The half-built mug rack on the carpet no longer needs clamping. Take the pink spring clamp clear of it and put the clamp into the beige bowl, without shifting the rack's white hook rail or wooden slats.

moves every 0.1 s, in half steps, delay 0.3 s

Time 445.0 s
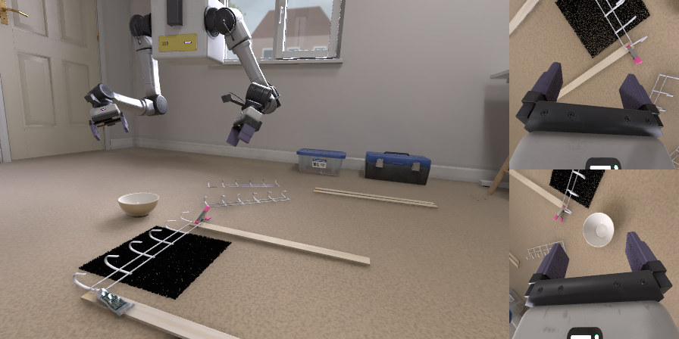C511 R368525508544578455411531467094e372495607 L489524472465585461457522588094e516484572

hold
B500502501
B500508505
B500516511
B500524518
B500532523
B500540528
B501547533
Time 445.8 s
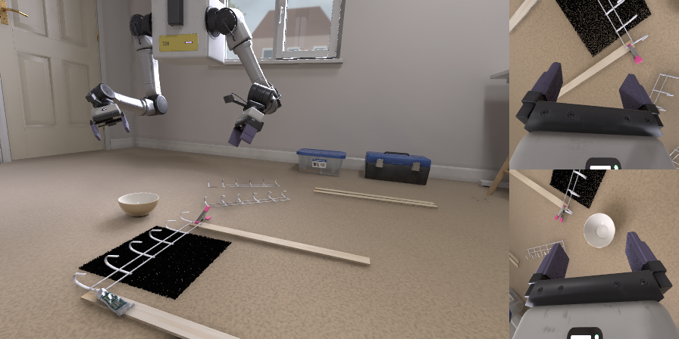C511 R370525507544578455411531466094e375495605 L492524473465585461456522587094e519484572

B503554537
B505560541
B507564545
B509568548
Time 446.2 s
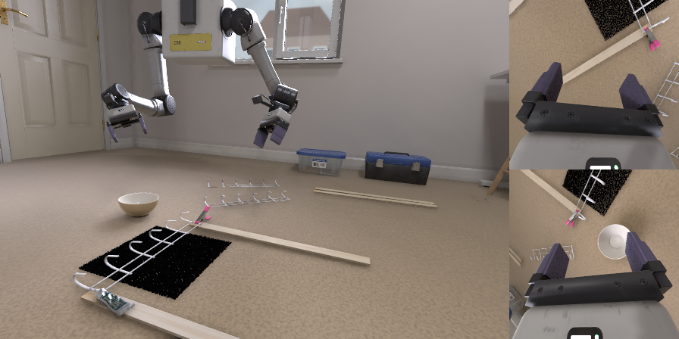C511 R393525498548578459414531459094e389495597 L517524474468585458450522583094e536484575

B512571550
B515573550
B518573551
B521572551
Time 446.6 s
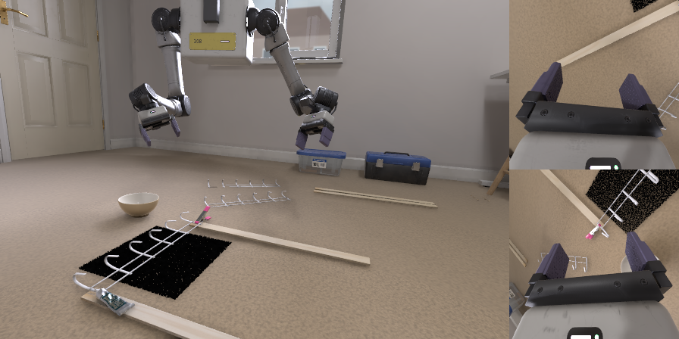C511 R430525484553578465420531449094e414495582 L556524476474585454440522576094e562484579

B523571552
B524568550
B526565548
B527559545
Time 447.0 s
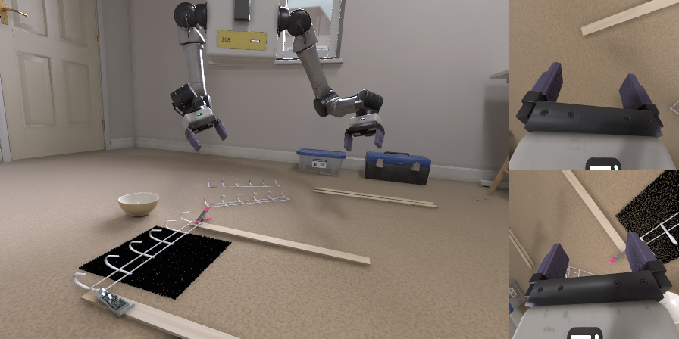C511 R480525469558578474429531436094e451495561 L606524481482585451428522566094e597484584

B527554542
B525548538
B524542534
B522535530
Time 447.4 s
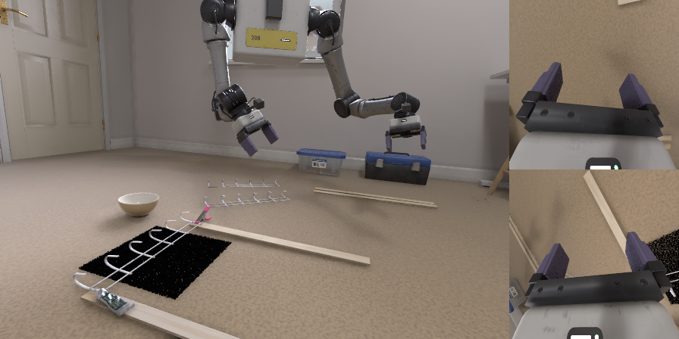C511 R521525460561578482439531427094e479495546 L644523489489585449420523555094e621484589

B518529525
B514522519
B510515513
B506508507
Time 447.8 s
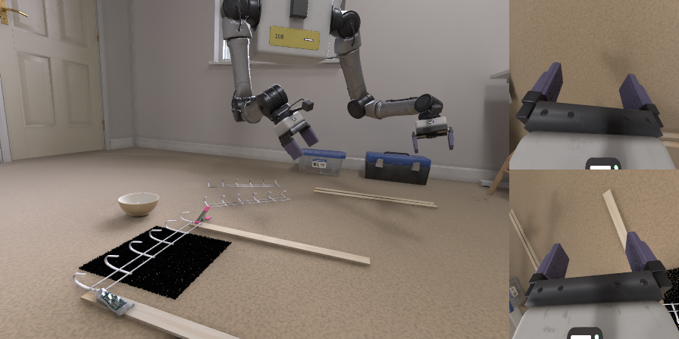C511 R549525454562578488446531422094e497495537 L669523494493585448415523547094e635484591

hold
hold
hold
hold
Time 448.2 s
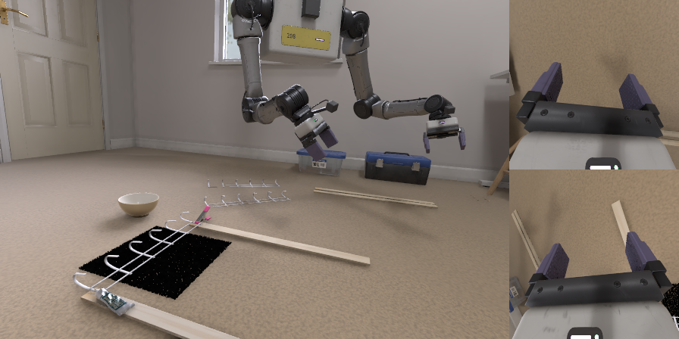C511 R559525452562578490448531420094e502495534 L677523496495585448413523545094e639484592

hold
hold
hold
hold
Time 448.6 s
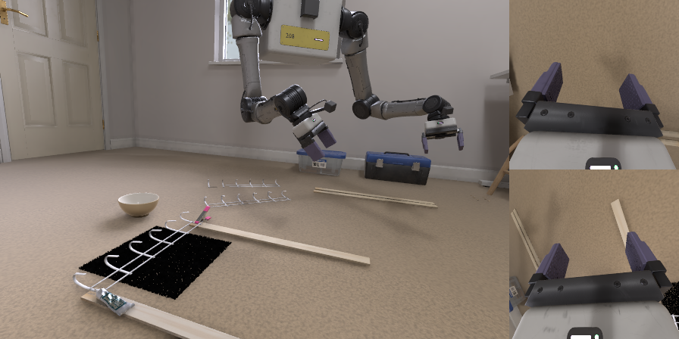C511 R557525452562578490448531420094e502495534 L676524496495585448413522545094e639484592

hold
hold
hold
R502508499e500508500 L502508499e500508500
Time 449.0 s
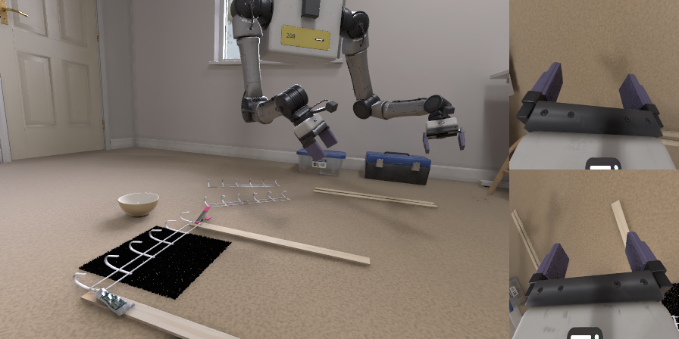C511 R558525452562578490448531420094e502495534 L676524496495585448413522545094e639484592

R500522500e500522500 L500520500e500522500
R498528501e500528500 L498528501e500528500
R498520501e500522500 L498520501e500522500
hold
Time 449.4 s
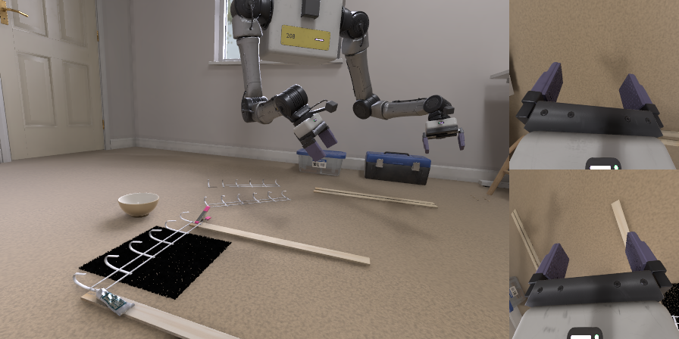C511 R558526452562578490448531420094e502497534 L676525496495585448413522545094e639485592

hold
hold
hold
R499504503498496501500
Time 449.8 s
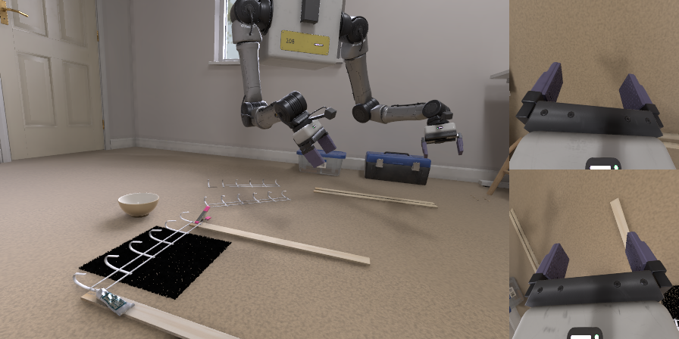C511 R558530452562578490448531420094e502500534 L676528496495585448413522545094e639488592

R497510506494490506500
R496516509490484510500
R495522512487478514500e488502500
R494528517483470519500e487502501
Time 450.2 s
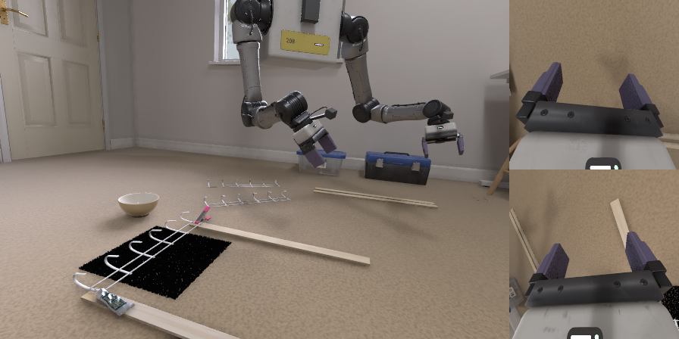C511 R558530452562578490450530419094e501500534 L676528496495585448413522545094e639488592

R490534522481462523500e479502500
R487540526478456526500e474502499
R482546529476448530500e469502499
R475552533475440533500e465502499
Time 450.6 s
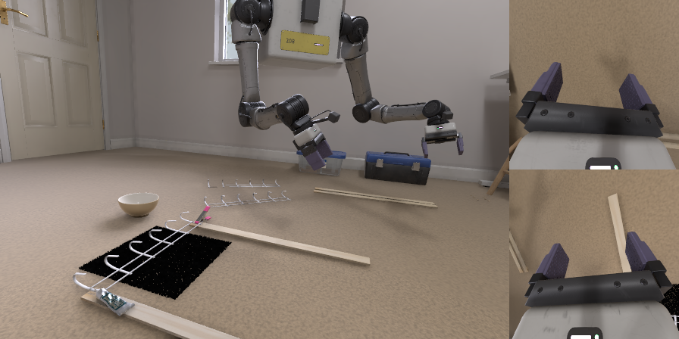C511 R557534455556583492460519410094e499500534 L676528496495585448413522545094e639488592

R470554536474432535500e462502498
R465556540473424538500e458500499
R459558542474418540500e455500498
R451560544478412542500e452498497
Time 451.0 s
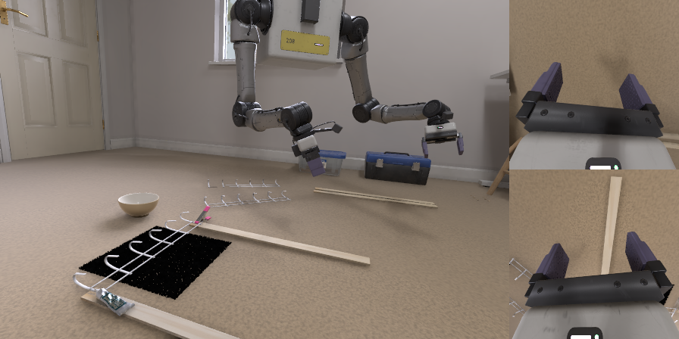C511 R553545461538592495499495400094e491501533 L676528496495585448413522545094e639488592

R443562546482406545500e451498498
R435560548483402547500e448496497
R429558549487398549500e444494499
R423554551492394551500e444492499
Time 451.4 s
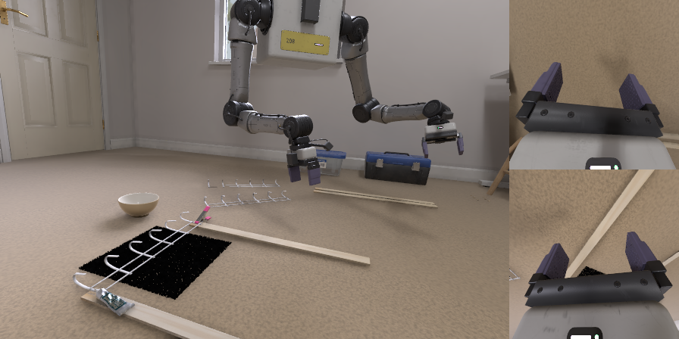C511 R544557470513599493558487420094e482500533 L676528496495585448413522545094e639488592

R420552550497392552500e446490498
R415548548500390553500e444488499
R412542548504390555500e443486498
R409536547508392558500e443484498
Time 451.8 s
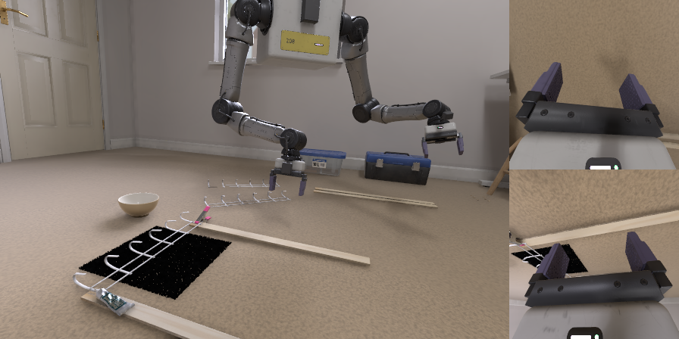C511 R531567479489598485596506472094e473499533 L676528496495585448413522545094e639488592

R408530545510394559500e446482498
R410526544513398559500e447480500
R412520543515402558500e449480499
R415516541515406558500e451480498
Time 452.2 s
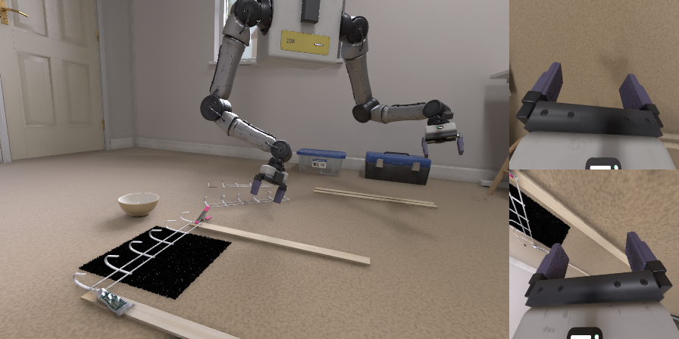C511 R511577489467588467571546553094e459496532 L676528496495585448413522545094e639488592

R417512540517410557500e452478497
R422508540517414557500e455478498
R427504537515422554500e458478499
R432502534513428550500e462480498
